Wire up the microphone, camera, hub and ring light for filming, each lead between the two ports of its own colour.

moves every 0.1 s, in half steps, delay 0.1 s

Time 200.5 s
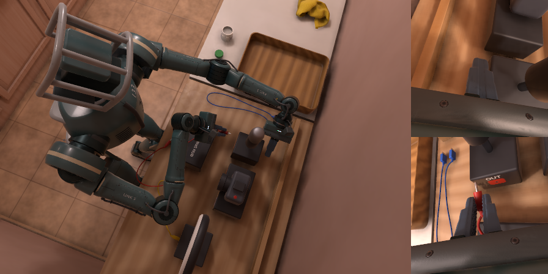C571 R533766346573568508481532407011e479750271 L576772326474564428406500534000e524745402

hold
R504510499503500507500 L503522497
R507520497505500513500 L506544493500502500500
R509526496506502518500 L501554494
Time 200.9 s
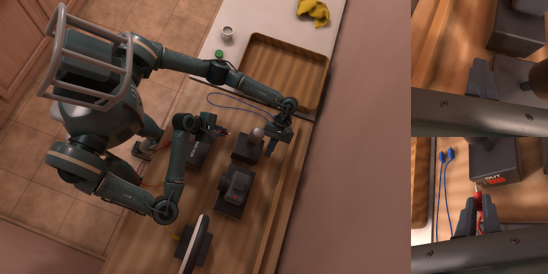C571 R534768346570571509479532408011e479751271 L576777326474564428406500535000e524745400

R509526496508502518500 L494546499
R509526496508500518500 L486530507
R509526496508500520500 L481514510
R509526496506500520500
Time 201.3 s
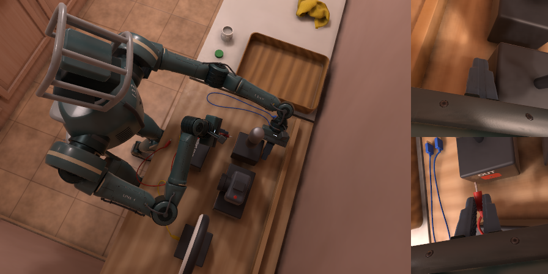C571 R536774345559580513474534410011e478753271 L574783326473565428406500535000e523750403

R509526498506500518500 L495500503
R507526497508500518500
R507526497508500518500
R507530497505500513500
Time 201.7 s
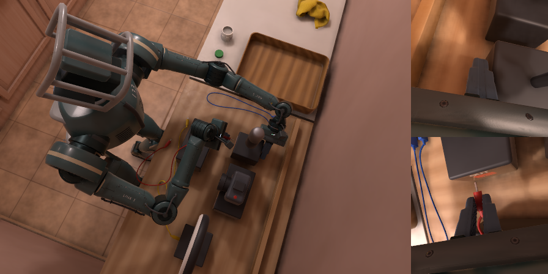C571 R537780344547586517469534411011e478755272 L574783326474564428406500534000e523751403

R507534497502502509500
R505532497
R502526498
R504516499
